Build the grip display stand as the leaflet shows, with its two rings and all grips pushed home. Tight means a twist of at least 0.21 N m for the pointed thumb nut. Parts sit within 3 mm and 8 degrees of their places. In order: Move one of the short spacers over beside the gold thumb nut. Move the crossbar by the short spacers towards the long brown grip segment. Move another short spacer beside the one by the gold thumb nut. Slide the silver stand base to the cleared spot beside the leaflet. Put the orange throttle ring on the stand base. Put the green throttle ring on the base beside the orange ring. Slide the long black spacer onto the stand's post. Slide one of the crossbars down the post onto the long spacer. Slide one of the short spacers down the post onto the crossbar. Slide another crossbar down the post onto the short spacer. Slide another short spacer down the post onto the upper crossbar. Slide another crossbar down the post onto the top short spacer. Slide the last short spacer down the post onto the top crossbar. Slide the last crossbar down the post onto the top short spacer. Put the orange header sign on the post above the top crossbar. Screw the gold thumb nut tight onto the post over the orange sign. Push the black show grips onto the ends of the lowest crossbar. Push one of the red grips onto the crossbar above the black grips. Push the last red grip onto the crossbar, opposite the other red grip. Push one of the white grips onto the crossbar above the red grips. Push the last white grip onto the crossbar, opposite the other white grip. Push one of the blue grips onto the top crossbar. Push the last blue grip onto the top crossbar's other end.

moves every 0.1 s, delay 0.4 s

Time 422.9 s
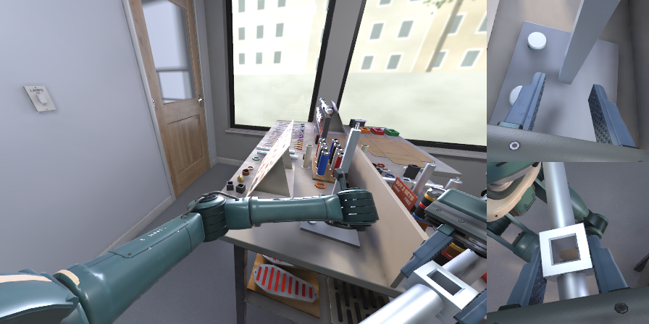C526 R558555272431567474464499593040e632547228 L572589345531567568591500459046e482565315 E519527

L506515514e505491500
L506513514e506492499
L506512513e505490499
L505510510e505490499
L502505506
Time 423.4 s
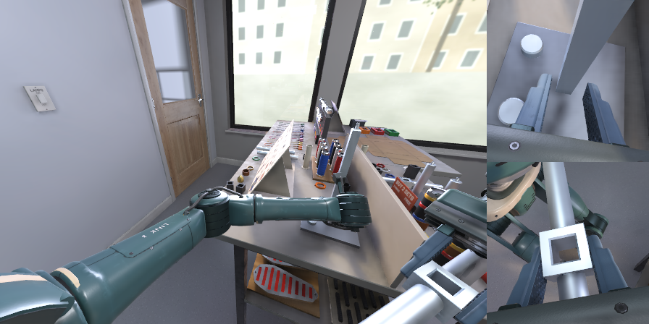C526 R558555272431567474464499593040e632547228 L576596351531567568591501458034e484561315 E519527

hold
hold
L500500500500500500466
hold
hold
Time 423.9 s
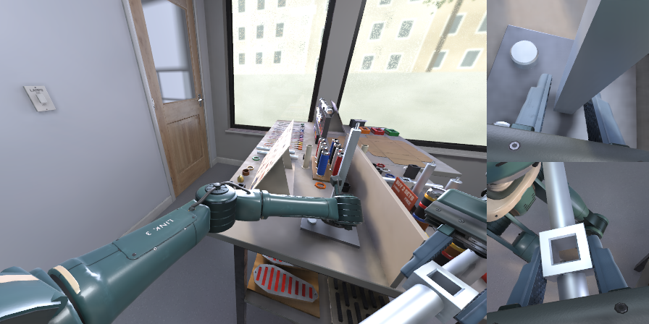C526 R558555272431567474464499593040e632547227 L578602357531567568591501458034e487557314 E519527

hold
hold
hold
hold
hold
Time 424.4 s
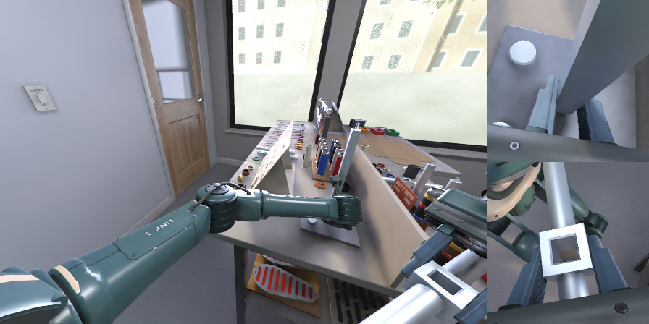C526 R558555272431567474464499593040e632547227 L578602357531567568591500458020e487557314 E519527

L496500493500499500500
L493499485
L490499478500498500500
L488499472500498501500
L489498470499498501500
L490498469499499501500
L491497470499499501500e499494502
L490497470499498501500e499487503
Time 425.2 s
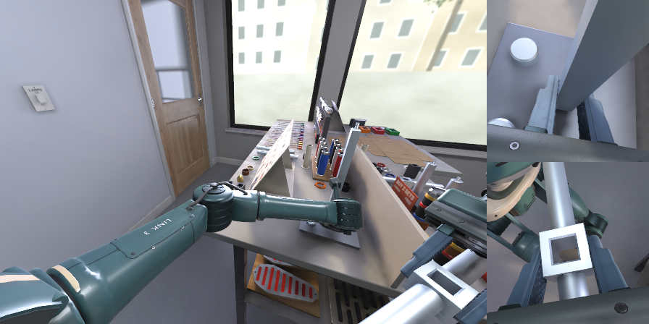C526 R558555272431567474464500593040e632547227 L576602353530566569592500460020e484557315 E519527

L490496470
R500498498 L487495472499499501500
L484495476
L480495482500498501500
L476495489
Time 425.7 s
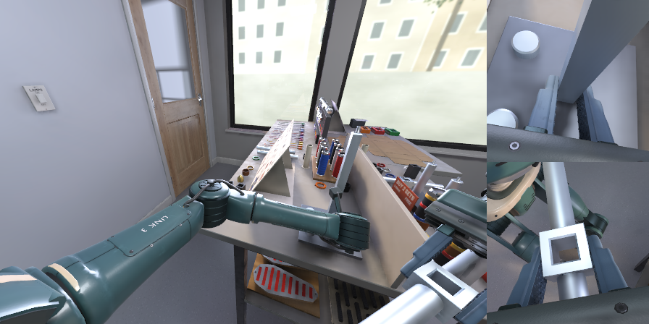C526 R558555272431567474464500593040e632547227 L571602343527566570593500464020e482556316 E519527

L474495495501497501500
L473494502
L473494507501496500500
L473494510
L474494511502495500500
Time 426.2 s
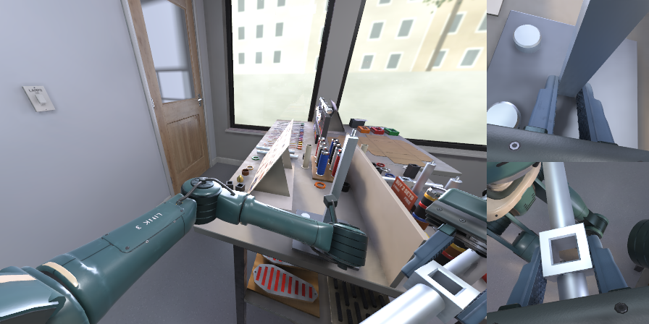C526 R558554272431567474464499593040e631547227 L563603335527567569593500464020e477556319 E519527

L473494513
L473493514
L472493514
L474493512
L475493512502496500500
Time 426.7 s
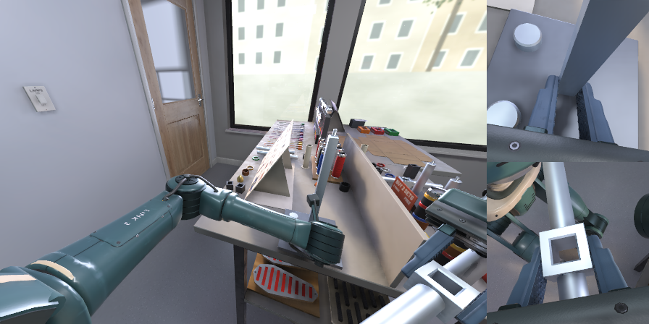C526 R558554272431567474464499593040e631547227 L553603337526568568594500465020e468556322 E519527

L474493513e480494503
L473493513502495500500e480492503
L474493512502495500500
L474493512
L474492512
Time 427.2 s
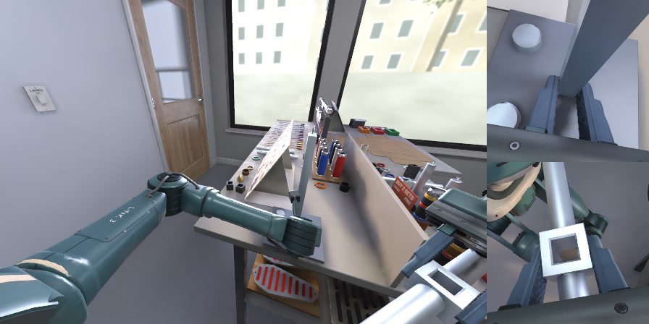C526 R558554272431567474464499593040e631547227 L542603341526568569594499465020e457556324 E519527

L474492512503496500500
L474493512
L474492512
L473492512
L473492513502495500500
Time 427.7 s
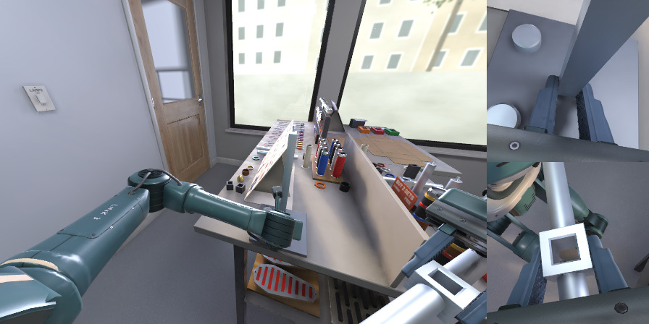C526 R558554272431567474464499593040e632547227 L531603345524568569595500467020e447554325 E519527

L474493513
L474493512e480492497
Re500498500 L473493512
L473493513503496500500
L474493512503496500500
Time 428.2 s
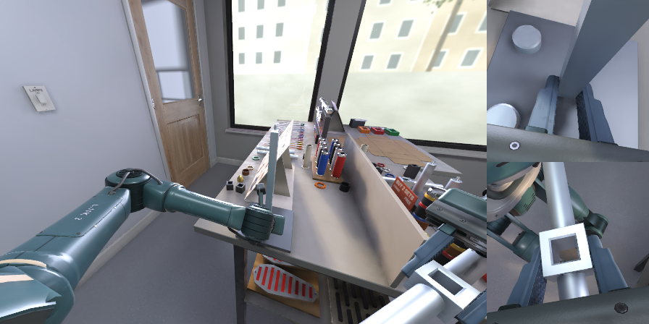C526 R558554272431567474464499593040e632547227 L521603349524568569595500468020e435553324 E519527

L473492512
L473492512
L473492512
L474492512503496500500
L474492512502495500500
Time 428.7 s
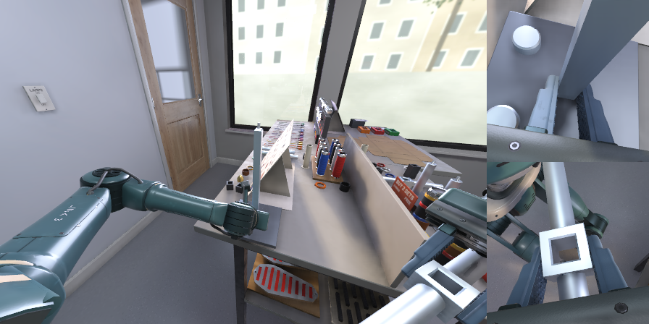C526 R558554272431567474464499593040e632547227 L511603352523568569595500468020e425551322 E519527

L474492511
L474491511e479493490
L473491512e482492490
L475491512503495500500e484494491
L478491510e484496491
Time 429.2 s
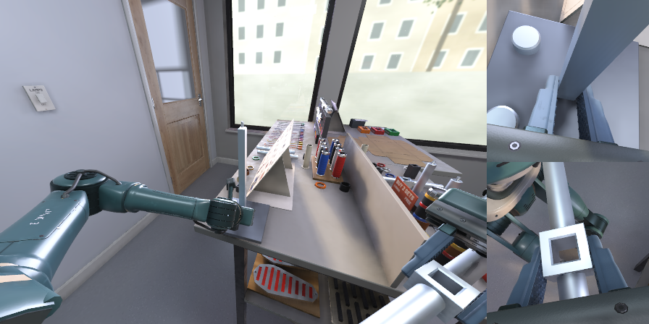C526 R558554272431567474464499593040e632547227 L500603356522568570595500470020e415551318 E519527

L484491508e488498493
Le495497497
hold
L495491504
hold
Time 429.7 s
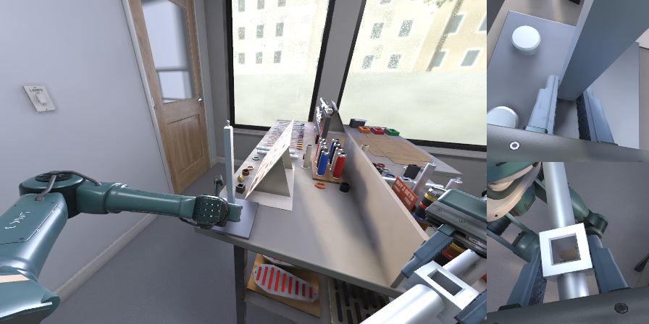C526 R558555272431567474464500593040e632547227 L490603360520569570596500472020e406549313 E519527

hold
R496506510500507500500
R492515523500515500500
R489524536500524500500
R486530545500530500500
R486533550500533500500
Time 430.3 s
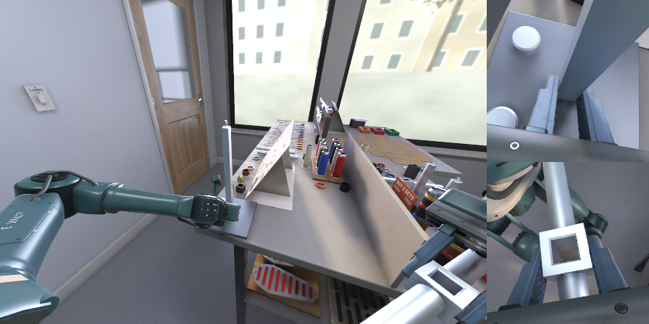C526 R558554272431567474464500593040e632547227 L489603360520568570596500472020e405549313 E519527

R486533551500534500500e498506506
R487533551500534500500e496505512
R488533551500534500500e494506518
R489533550500534500500
R489533549500534500500
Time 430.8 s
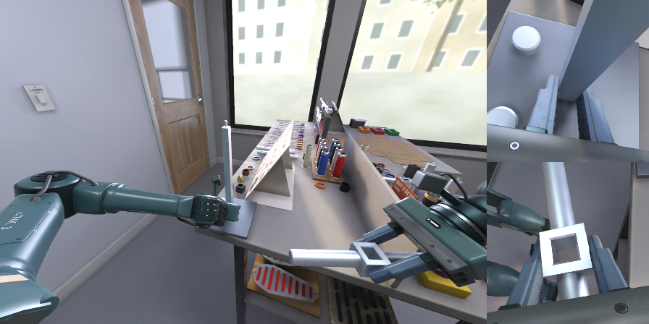C526 R552568293426567507509500600040e631551228 L489603360520568570596500472020e405549313 E519527

R489532547500533500500
R489530543501531500500
R492523533501523500500
R495517521501515501500
R498514510501508500500
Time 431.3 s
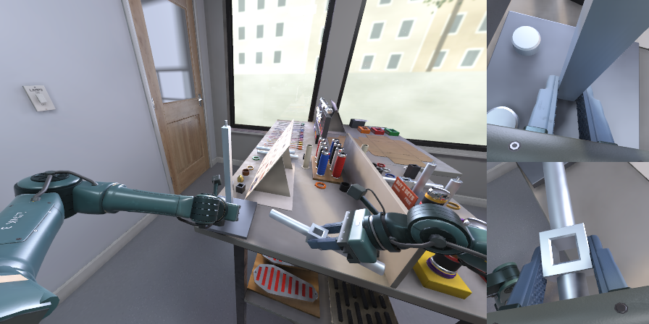C526 R546588321446568549568501574040e627555239 L489603360520569570596500472020e405549313 E519527

R499514503501503500500
R500513500
R500511499
R500506499
hold
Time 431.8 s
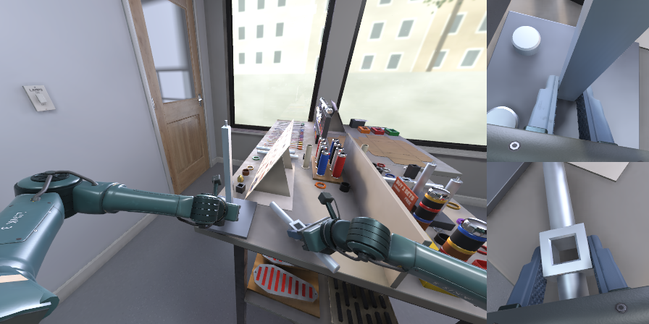C526 R543601337468567567590500543040e618565252 L489603360520569570596500472020e406548313 E519527

hold
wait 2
R499500499500500500518 L498495502503499499514
L499498501
L501504497
R500499500 L501501497
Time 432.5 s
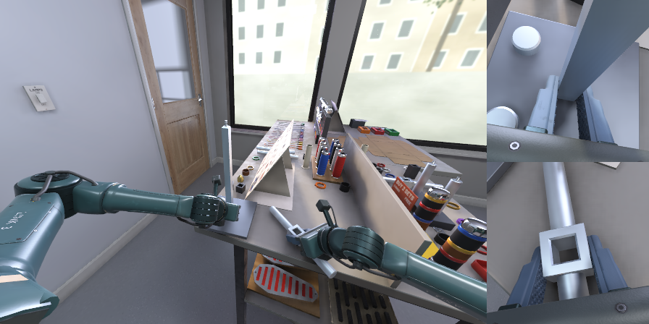C526 R543606337468567567590500543040e617568251 L489603360520569570596500472020e406549313 E519527

R500490500 L498492491
R501479500 L494484484
R505471498499502499500 L488480481497499501500
R510467495499503499500 L481481485493499502500
R521463492498506499500e512476493 L465490502486499504500
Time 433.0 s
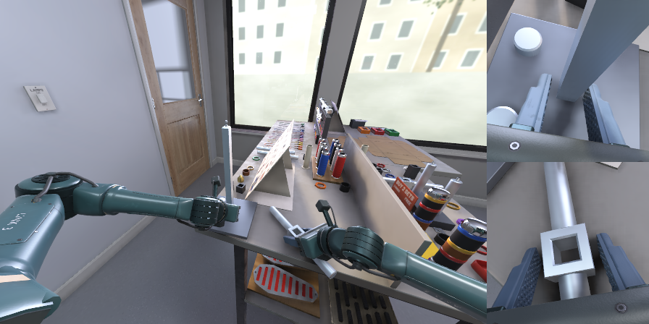C526 R543606338468567567590500543058e617568251 L489603360520567572596500473034e405549313 E519527

R531461488496509498500e516472487 L452499519479498506500
R535459486496510498500e515473484 L448501526477498505500
R535459485496510499500e513474483 L452501524478499504500
R535459485496510499500 L462501518482499504500
R535460485496510498500 L475501511488499503500
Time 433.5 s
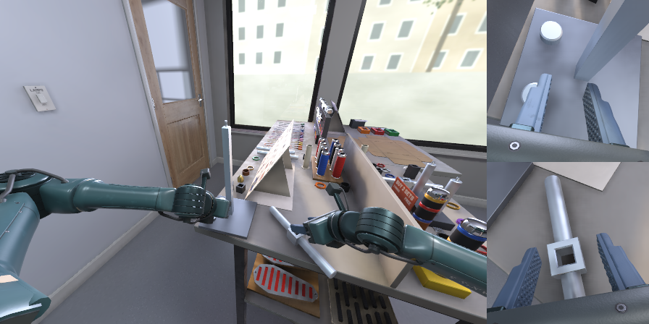C526 R548590335472568568592500538058e621560250 L479595354516575564597501475034e397544307 E519527

R533462486495509499500 L488500505494500501500
R530464487496508499500
R523473491497507499500
R515483494498505499500
R507492497
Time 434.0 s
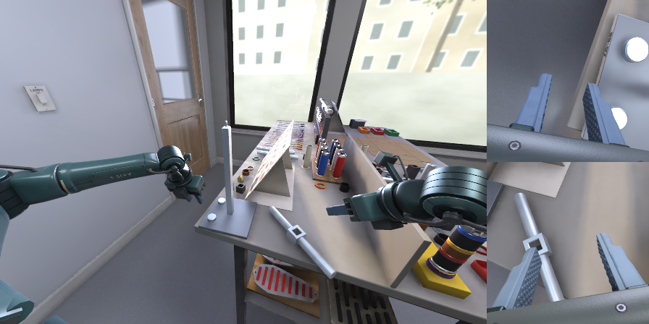C526 R567568326487573567598500520058e628546241 L457596365508594534597500477034e392541302 E519527

R503497499
hold
R500500501
hold
R500496500e500494500 L500495500e501494500
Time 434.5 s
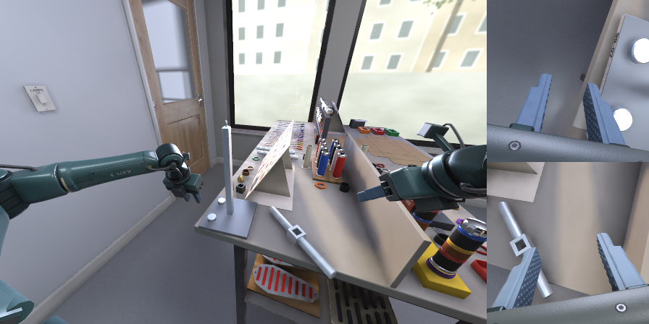C526 R577555321494577564600499509058e630540236 L456596366508594533597500477034e392541302 E519527

R500488500e500486499 L500488500e501486501
R500480500e500481500 L500480500e501481501
R500475500e500478501 L500475500e500479500
R500475500e500477501 L500475500e500478500
R499476500e500477500 L500476500e500477500
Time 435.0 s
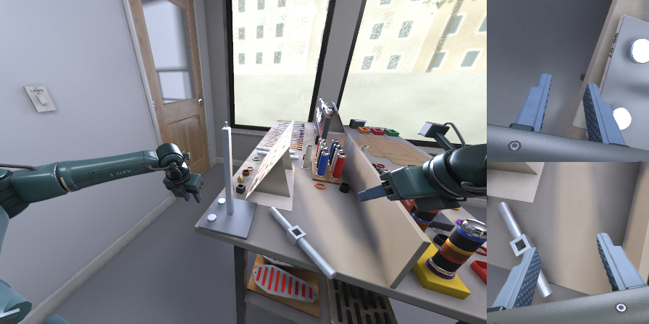C526 R577555321495577564600499509058e629540236 L456595366508594533597500477034e392541302 E519527

R499480500e500480500 L500480500e501480501
R500482500e500482500 L500483500e501482501
R500483500e500482500 L500483500e500481501
R500486500e501481498 L500485500e500480501
R500493500 L500492500e500489500
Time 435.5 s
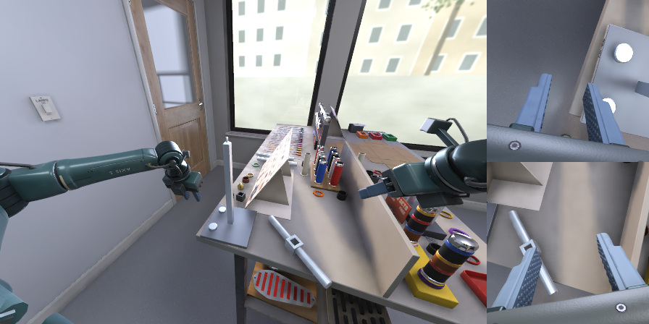C526 R577553321495577564600499509058e629540236 L456594366508594533597500477034e392541302 E519527

L500499500e500498500
hold
L500499500
hold
R500499500
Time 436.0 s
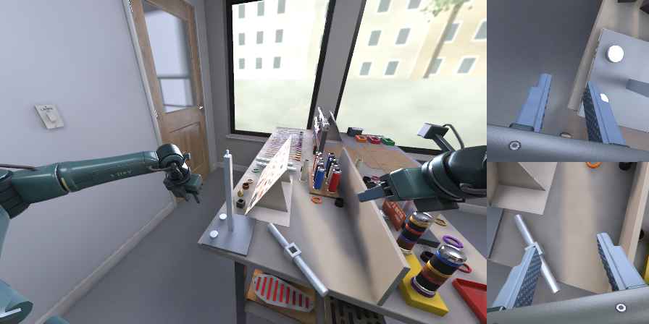C526 R577555322494577564600499510058e630540236 L456596366508594533597500477034e392540302 E519527

B501499505
B502496514
B504492526
B506489537
B509487548
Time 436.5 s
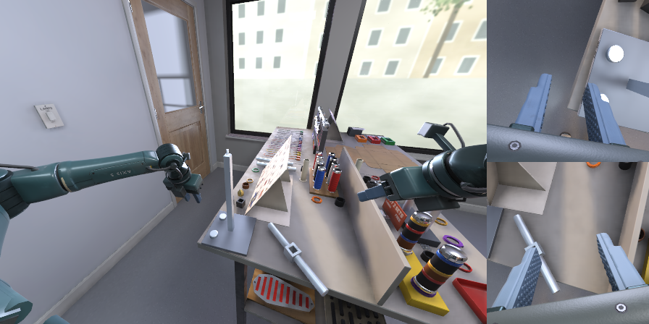C526 R577555321495577564600499509058e630540236 L456596366508594533597500477034e392541302 E519527

B510485557
B511483564
B512481570
B513480574
B514480576
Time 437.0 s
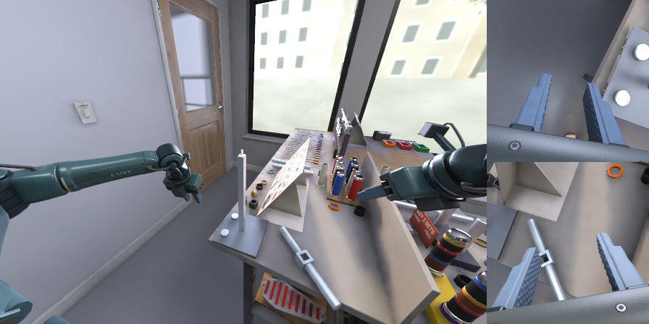C526 R577555321495577564600499509058e629540233 L456596366508594533597500477034e393541304 E519527

B514480577
B514480575
B513481572
B512482567
B510484560
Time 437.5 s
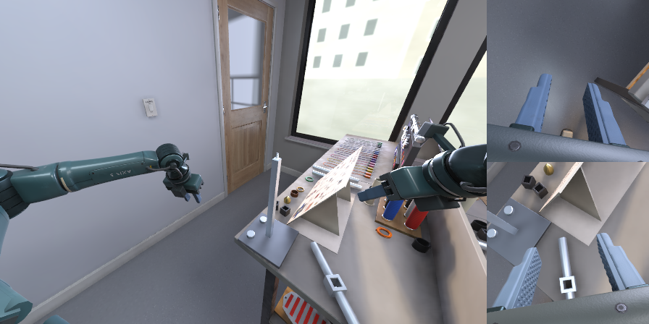C526 R577555321494577564600499509058e629539232 L456596366508594533597500477034e393541305 E519527

B508486551
B507489542
B506491532
B504494520
B501498508
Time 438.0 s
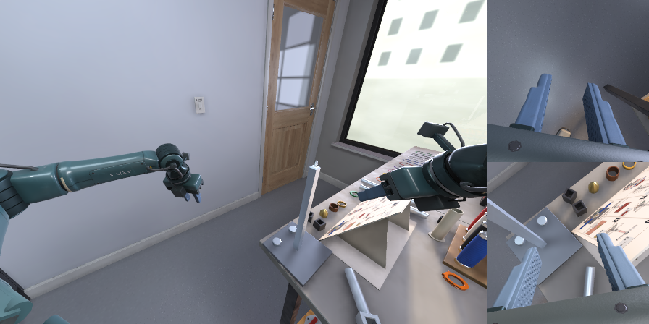C526 R577555321494577564600499509058e629539233 L456596366508594533597500477034e393541304 E519527

hold
hold
hold
hold
E493501
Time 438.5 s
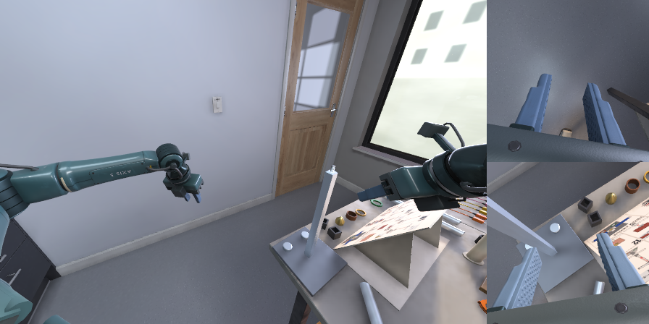C526 R577555321494577564600499509058e629539236 L456596366508594533597500477034e392541302 E519527

E471505
E439511
E407516
E386520
E382521
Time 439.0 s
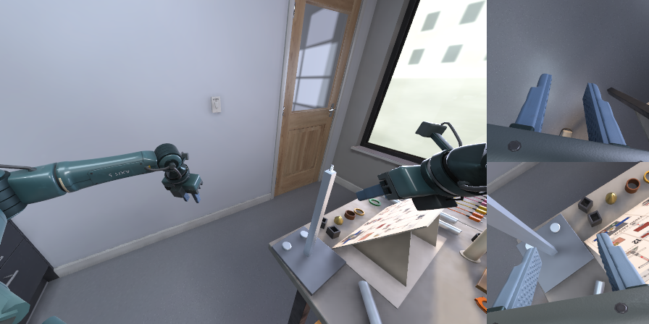C526 R576555323493577564599499511058e629539238 L453596365508594533598500479034e391540300 E518527

E397518
E429512
hold
hold
hold
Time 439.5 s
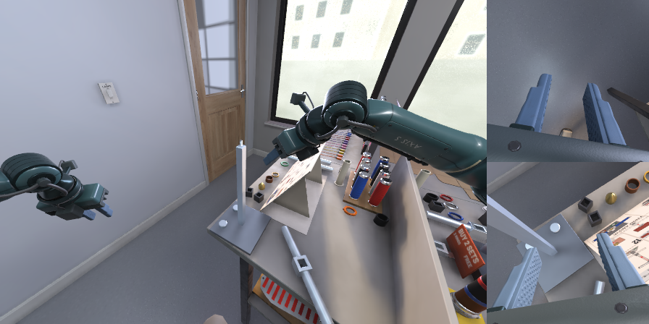C532 R517552348463577552581499559058e605537301 L390593324490594533595500530034e368538236 E488532

hold
hold
hold
R502500501500501500507
R511500506499505499500
R523500513498510498500
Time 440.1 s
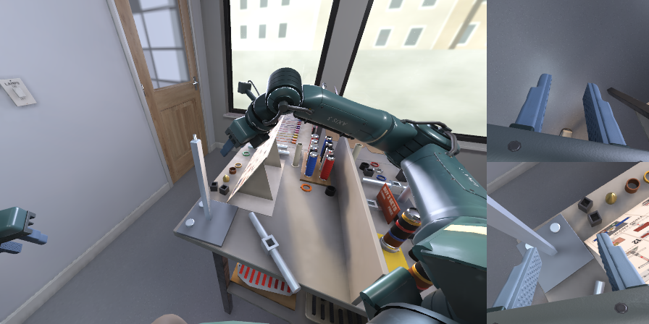C533 R494552349454577544568499573058e590536320 L373593302484594530588500547034e368537212 E478534

R537500521498517498500
R548501528497522497500
R555501530496524497500
R557501531495525497500
R557502531495526498500
R556505530495526498500
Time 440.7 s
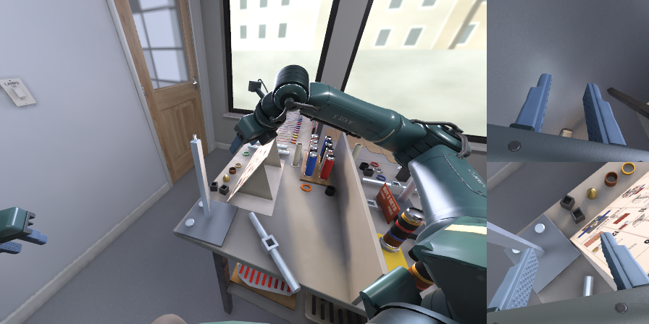C533 R504552355462579549579499562065e594536317 L373593302484594530588500547034e368537212 E478534

R554513528495526498500e509498492
R552522526495526499500
R547533523495526500500
R541542519495526500500
R534548516495526500500
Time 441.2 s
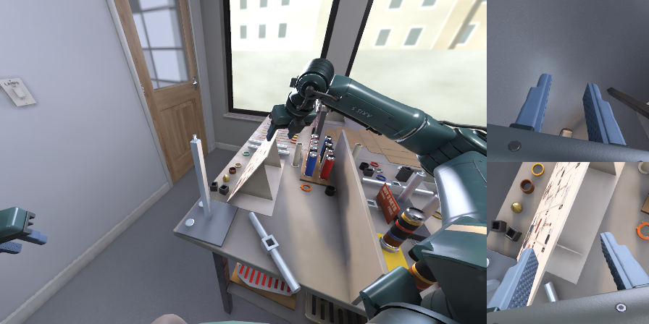C533 R535553371490585552598500519065e602536311 L373593302484594530588500547034e368537212 E478534

R529552513496526501500
R526555510496526502500
R525555509496525502500
R524553509496524502500
R521549509497523503500
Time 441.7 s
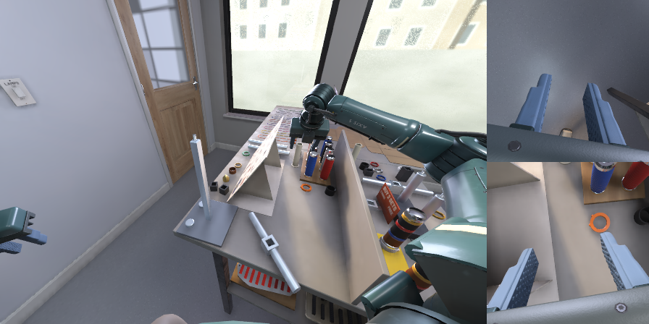C533 R559572383514590542595500469065e604540309 L373592302484594530588500547034e368537212 E478534

R516538506498518503500
R510524504499511502500
R504511502499505501500
R501503500500502500500
hold
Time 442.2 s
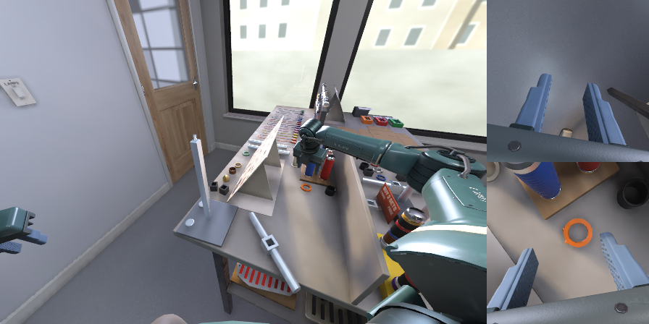C533 R572601388526593525570500429065e600548312 L373593302484594530588500547034e368537212 E478534

hold
R501502500500507500500
R501504500500516500500
R501506499500525500500
R502507498500530499500e482502512
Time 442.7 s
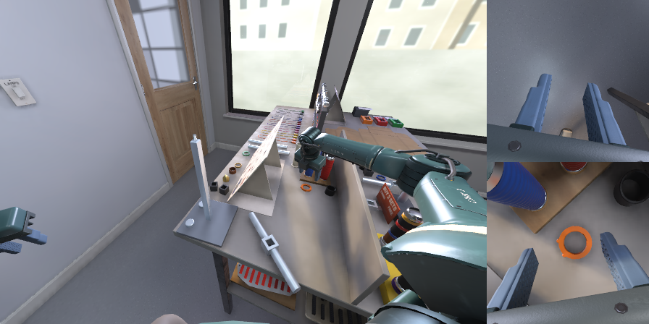C533 R575608389527594521562500421065e599550313 L373593302484594530588500547034e368537212 E478534

R502508498500532499500
R501508498500533500500
R501510498500531500500
R501514498500527500500
R501520498500516500500
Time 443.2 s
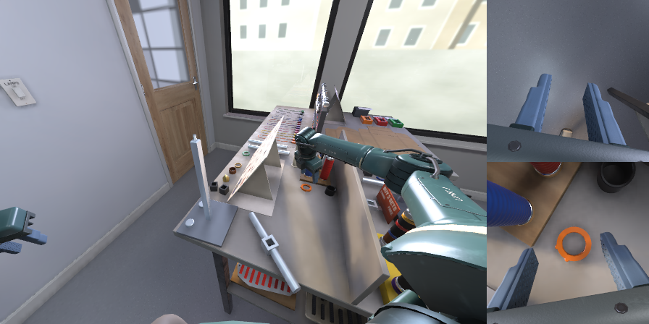C533 R576610389533594511532500405065e593552317 L373593302484594530588500547034e368537212 E478534

R500525499500506499500
R500522500
R500517500
R500509500
R500502500500499501460
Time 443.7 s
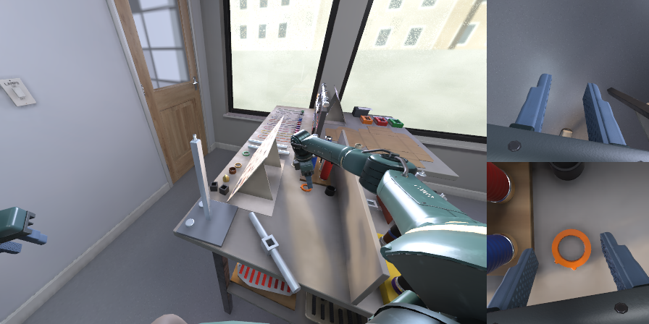C533 R576618388533594493481500402065e583555321 L373593302484594530588500547034e368537212 E478534

R500501500500499501460
R500501500500500500460
R500501499500500500460
R500501499499500500460
R500501500499500500490
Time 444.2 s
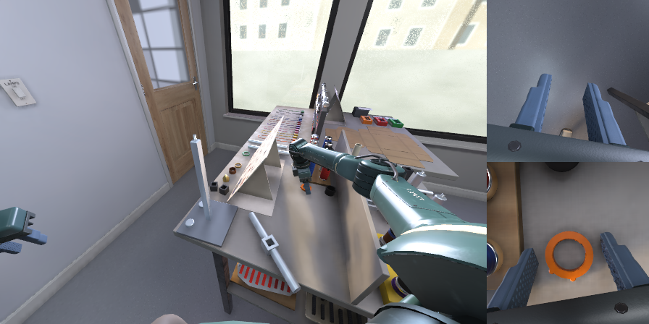C533 R576625388534594493481500402064e581559321 L373593302484594530588500547034e368537212 E478534

R500501500500500500490
R500501500500500500490
hold
hold
hold
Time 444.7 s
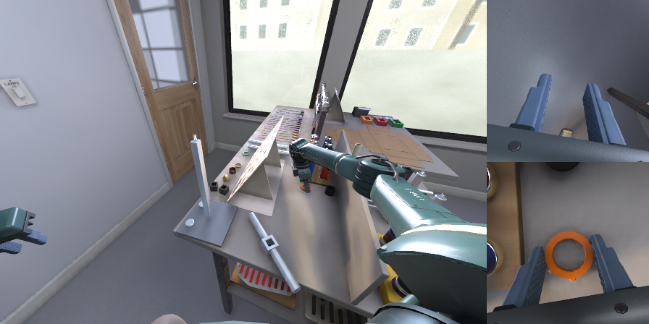C533 R576625388534594493481500402046e581559322 L373593302484594530588500547034e368537212 E478534

hold
R500489500
R500476500
R500466500
R499466497500498500500
R493478484500490500500
R487491469500483500500
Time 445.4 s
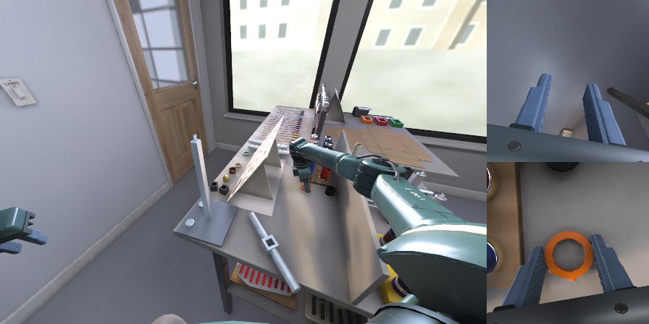C533 R576623387534594493481500402046e581558321 L373593302484594530588500547034e368537211 E478534

R484498458499479500500
R481500452499475501500
R479500448499472501500
R478500446499471501500
R479501450499473501500
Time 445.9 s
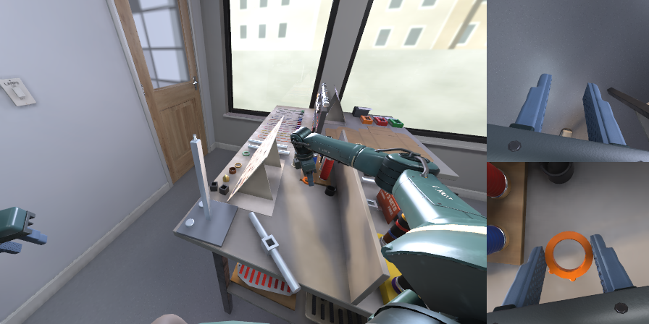C533 R573610381535594499495501400046e592552317 L373593302484594530588500547034e368537212 E478534

R484501461499480500500
R490501475499487500500
R495501488
R498500497499498500500
hold
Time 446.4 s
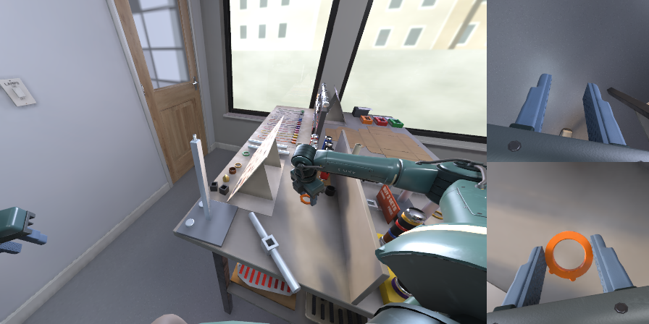C533 R562610354531594516544501410046e608550305 L373593302484594530588500547034e368537212 E478534

R500500501
hold
B500504496
B500509491
B500514486
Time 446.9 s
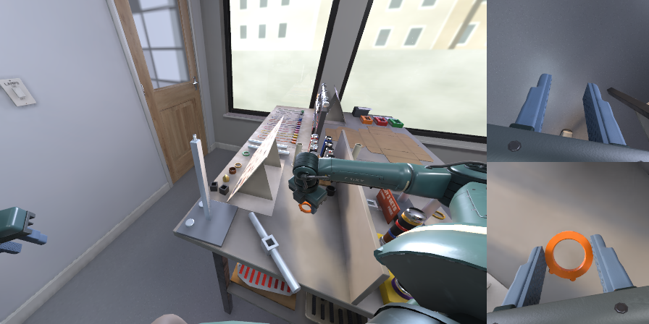C533 R559610347529594518554499416046e610549303 L373593302484594530588500547034e368537212 E478534

B501519481
B501524476
B502528472
B502531469
B502533466
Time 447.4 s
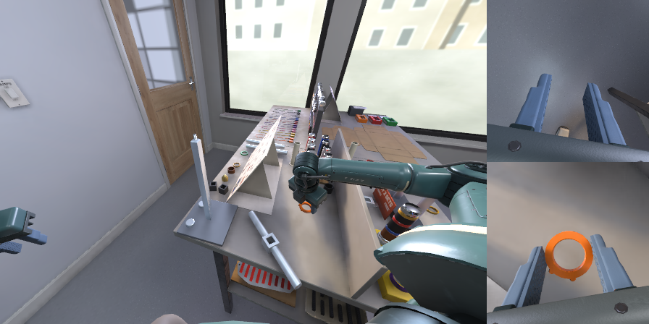C533 R559610347529594518554500416046e610549304 L373592302484594530588500547034e369537211 E478534

B502534464
B502535464
B502536463
B502535464
B502534466
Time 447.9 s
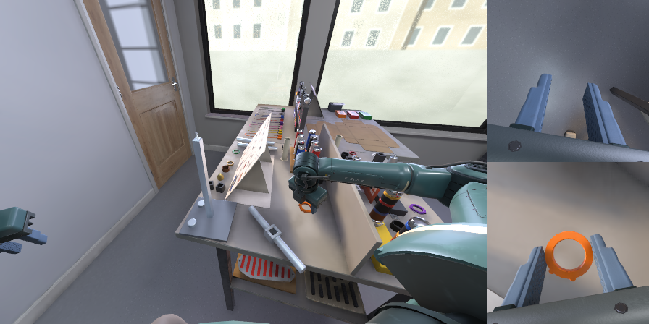C533 R559610347529594518554500416046e610549305 L373593302484594530588500547034e370537210 E478534

B501531468
B501528471
B501524475
B501520480
B501515485
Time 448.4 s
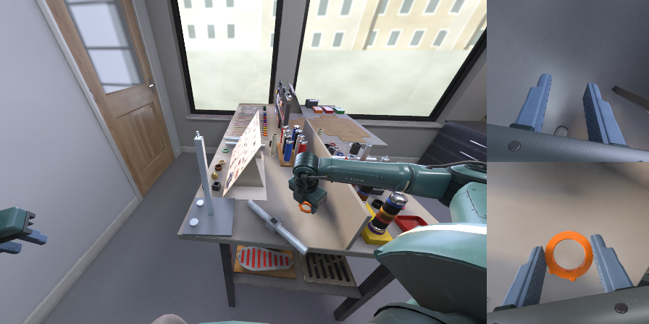C533 R559610347529594518554500416046e610549305 L373593302484594530588500547034e370537211 E478534

B501510490
B500505495
hold
hold
hold
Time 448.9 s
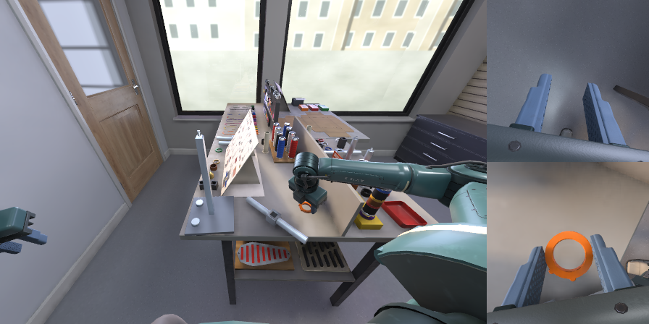C533 R560610347529594518554500416046e610549303 L373593302484594530588500547034e369537211 E478534

hold
hold
R489500497
R475501495
R460501492
R448502489
